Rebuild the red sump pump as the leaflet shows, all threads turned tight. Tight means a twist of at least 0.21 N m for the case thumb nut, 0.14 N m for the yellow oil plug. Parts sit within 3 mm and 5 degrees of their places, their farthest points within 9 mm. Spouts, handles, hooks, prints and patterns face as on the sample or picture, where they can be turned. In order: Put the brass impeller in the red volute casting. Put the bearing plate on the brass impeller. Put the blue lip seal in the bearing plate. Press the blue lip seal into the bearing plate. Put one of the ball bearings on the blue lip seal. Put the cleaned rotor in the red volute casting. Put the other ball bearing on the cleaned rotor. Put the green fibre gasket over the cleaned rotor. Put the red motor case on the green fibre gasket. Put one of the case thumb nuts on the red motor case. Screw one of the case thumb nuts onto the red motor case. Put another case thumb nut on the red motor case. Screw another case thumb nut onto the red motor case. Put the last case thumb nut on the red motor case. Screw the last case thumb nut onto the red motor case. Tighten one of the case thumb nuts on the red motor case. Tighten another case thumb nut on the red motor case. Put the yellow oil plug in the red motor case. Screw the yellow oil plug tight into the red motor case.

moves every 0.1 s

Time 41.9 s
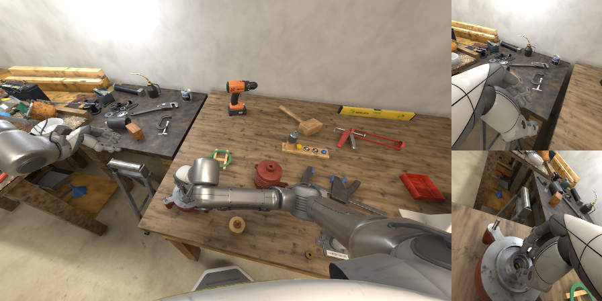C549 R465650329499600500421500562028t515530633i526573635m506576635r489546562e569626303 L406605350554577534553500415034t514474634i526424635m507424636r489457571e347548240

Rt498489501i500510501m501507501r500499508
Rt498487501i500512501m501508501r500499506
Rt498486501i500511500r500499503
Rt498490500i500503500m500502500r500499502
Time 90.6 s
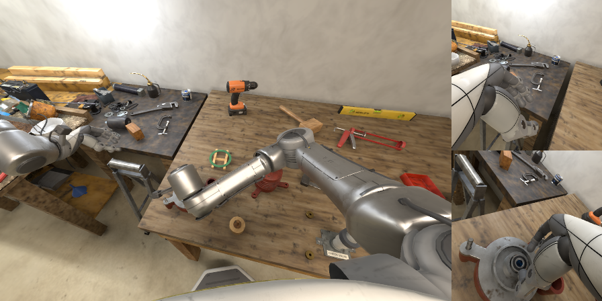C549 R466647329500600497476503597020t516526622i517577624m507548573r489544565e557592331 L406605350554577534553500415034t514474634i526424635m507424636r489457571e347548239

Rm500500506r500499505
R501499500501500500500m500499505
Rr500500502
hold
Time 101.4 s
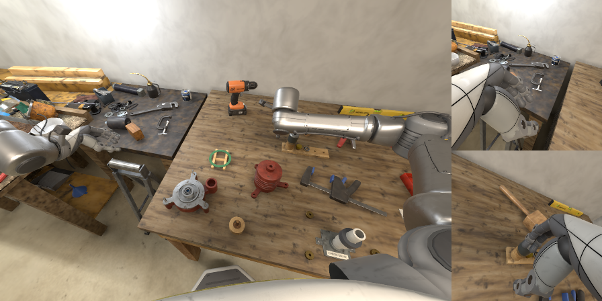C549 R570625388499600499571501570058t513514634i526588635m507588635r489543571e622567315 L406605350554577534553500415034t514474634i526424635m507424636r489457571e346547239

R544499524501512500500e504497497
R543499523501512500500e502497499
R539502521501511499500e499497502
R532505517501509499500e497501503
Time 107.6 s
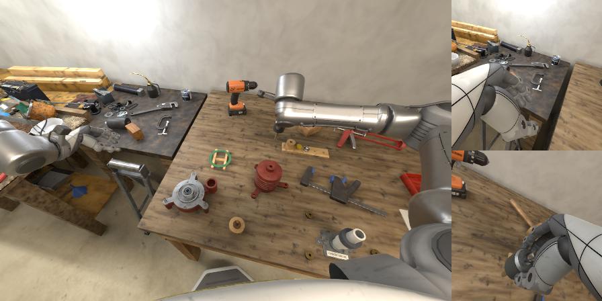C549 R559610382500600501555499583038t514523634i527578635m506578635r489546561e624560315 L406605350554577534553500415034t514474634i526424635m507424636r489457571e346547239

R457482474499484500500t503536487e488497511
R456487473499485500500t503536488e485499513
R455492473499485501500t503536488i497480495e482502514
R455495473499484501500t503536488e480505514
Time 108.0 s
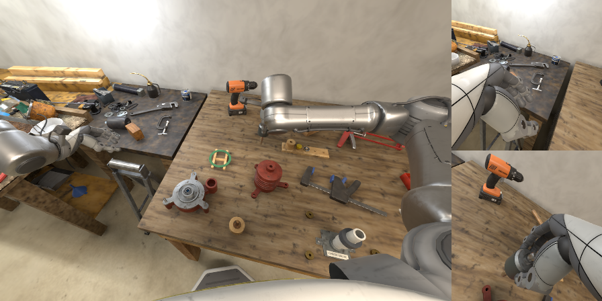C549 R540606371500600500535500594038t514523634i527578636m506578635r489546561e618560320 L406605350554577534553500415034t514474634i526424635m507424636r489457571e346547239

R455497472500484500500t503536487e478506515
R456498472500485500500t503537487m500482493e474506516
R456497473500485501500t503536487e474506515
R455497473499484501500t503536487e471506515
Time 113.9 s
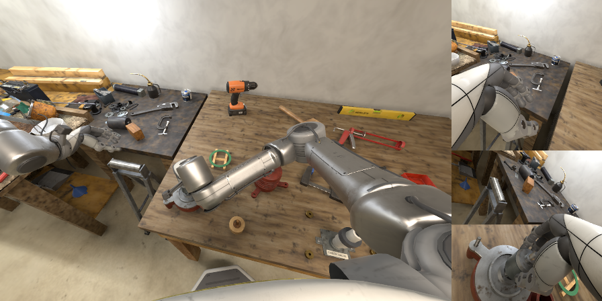C549 R464640330499600501447499585037t514523634i526576635m506576634r489546561e564588333 L406605350554577534553500415034t514474634i526424635m507424636r489457571e347548240

R502500498t500500499i499500500m500500501
R502498498t500499500i499501500
Rm500501500
Rt500501500i500501500
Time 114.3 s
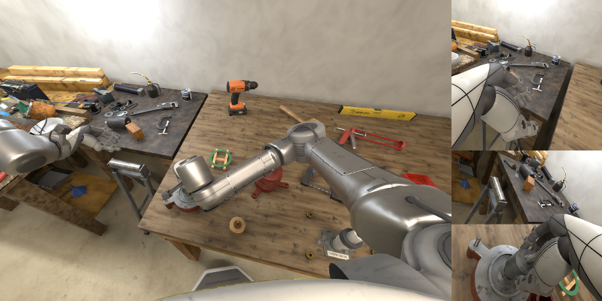C549 R465640329500600500447500585042t514520634i526578635m506578635r489546561e565588332 L406605350554577534553500415034t514474634i526424635m507424636r489457571e347547239

Rt500500499i500502500m500502499
Rt499495500i500505500m500505500r500499502
Rt499492500i500509500m501510500r500498505
Ri500510500m501511500r500499506
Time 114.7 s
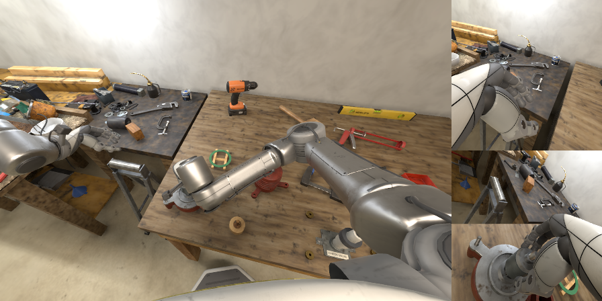C549 R465640329500600500447500585051t513516633i526584635m506584635r489545563e565588333 L406605350554577534553500415034t514474634i526424635m507424636r489457571e347547239

Rt499497500i500505500m501506500r500499506
Ri499500500m501500500r500499506
Rm500497500
R502493499t500501500e499492503
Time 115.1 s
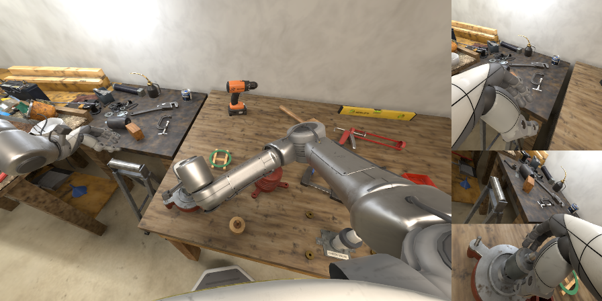C549 R465640329500600500447500585059t512513633i525588635m507589635r489544570e565588333 L406605350554577534553500415034t514474634i526424635m507424636r489457571e347547239

R501484499i500499500
R501475500
R501470499
R501472499
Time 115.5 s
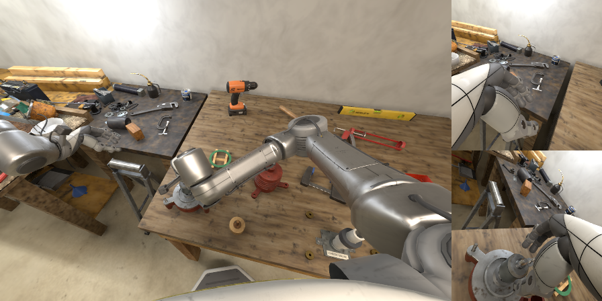C549 R465632329500600500447500585058t513514633i525588635m507588635r489544571e564582335 L406605350554577534553500415034t514474634i526424635m507424636r489457571e347548239

R501480499
R502489499
hold
R501499499
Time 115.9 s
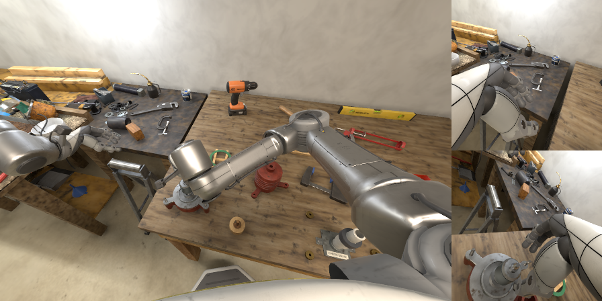C549 R465625329500600500447500585058t513514633i525588635m507588635r489544571e564580336 L406605350554577534553500415034t514474634i526424635m507424636r489457571e347548239

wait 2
Rt500499501i500502501m500498500
Rt499493502i498509502m499484492
Rt497484501i494518500m499469476
Rt497480499i493520498m500464459
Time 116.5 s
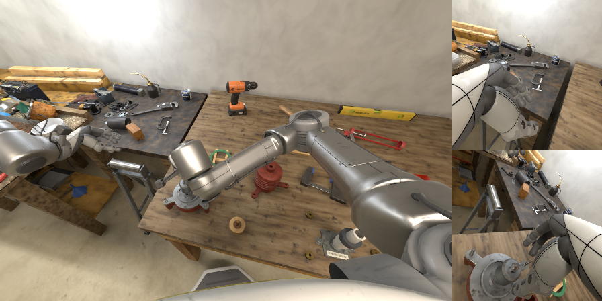C549 R465625329500600500447500585061t511507635i523597637m506571626r489544571e564580336 L406605350554577534553500415034t514474634i526424635m507424636r489457571e347548239

Rt497483498i493515497m501476456
Ri498508498m500490470
Ri498503499m501498486
Ri499501500m500500495
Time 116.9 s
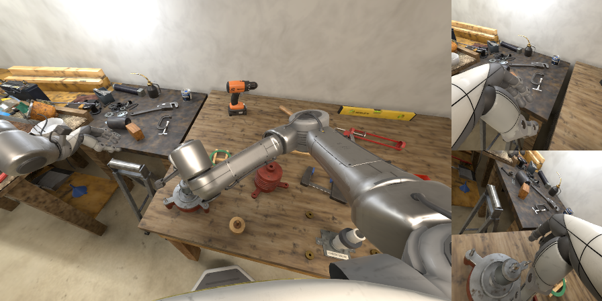C549 R465625329500600500447500585073t509490633i518612634m506547582r489544571e564580336 L406605350554577534553500415034t514474634i526424635m507424636r489457571e347548239

hold
Rt500502501i499498501m500500499
R507499502500501500500t501506501i500491502e505497501
R516499506500504500500t502509501i500488501e513496501
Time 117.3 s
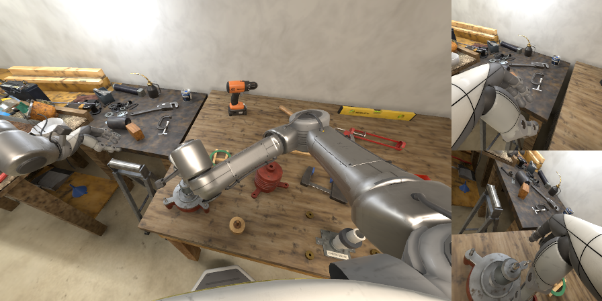C549 R466625329500600500447500585071t509491633i516610635m506547580r489544571e565579336 L406605350554577534553500415034t514474634i526424635m507424636r489457571e347548239

R529499511500508500500t502510500i500489500e523498499
R540500517500511500500i500491499e534501496
R547499520500513500500i500491497e539499494
R549499521500514500500t501502499i500490494e542496493
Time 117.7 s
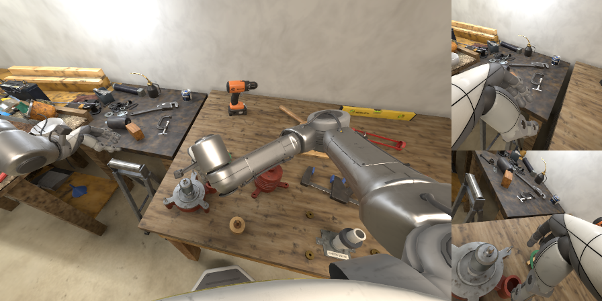C549 R482625336499600500461500592053t511502634i516595635m506547580r489544571e579579334 L406605350554577534553500415034t514474634i526424635m507424636r489457571e347547239

R549499521500514499500t501505500i500490491e540496491
R549500521500515499500t502509497i500490491e539496489
R549500521501515500500t503511493i500496495e539492488
R549499521501514500500t502510490i500496497e538492486
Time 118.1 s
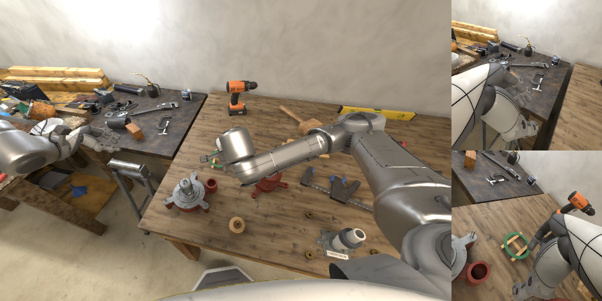C549 R503625346499600500483500598037t512511631i516582624m506547580r489544571e597576329 L406605350554577534553500415034t514474634i526424635m507424636r489457571e347547239

R549499521500514499500t502510491i500498499e536492485
R549500521500514499500t501509497i501495498e534491484
R549499522500514500500t501521498i503480493m500500497r500500498e532489483
R550499521500514500500t500498500i500500501m500499500r500500501e531488482
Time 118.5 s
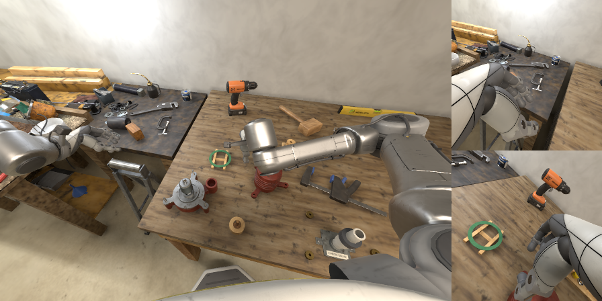C549 R524625355499600500504500600021t515524624i517575622m506547580r489544571e613572321 L406605350554577534553500415034t514474634i526424635m507424636r489457571e347547239

R549499521500514499500t499496498i499505502m500500501
R549500521500515499500t499492498m500500502
R549499521501514500500
R549500521501514500500t500501500e522487483
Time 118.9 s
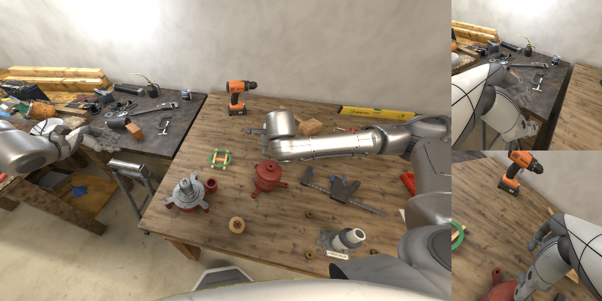C549 R543625364500600500523501597026t515521622i517580624m507547580r489544572e625567313 L406605350554577534553500415034t514474634i526424635m507424636r489457571e347547239

R549501521500515499500
R549503521500515499500
R548508521501514500500
R547512521501514500500e509498490
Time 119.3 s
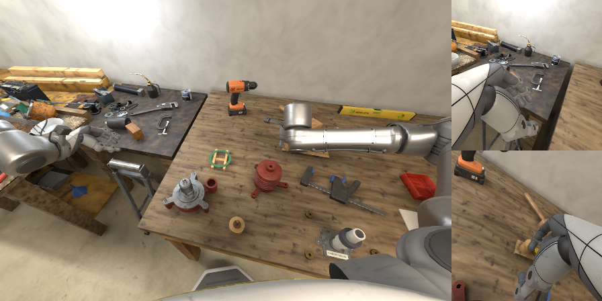C549 R567627374500600500546501589025t515522622i517580624m507547580r489544572e632563306 L406605350554577534553500415034t514474634i526424635m507424636r489457571e346547239

R546517519501515500500e505500494
R545521519501515499500
R543523518500514499500
R542525518500514500500
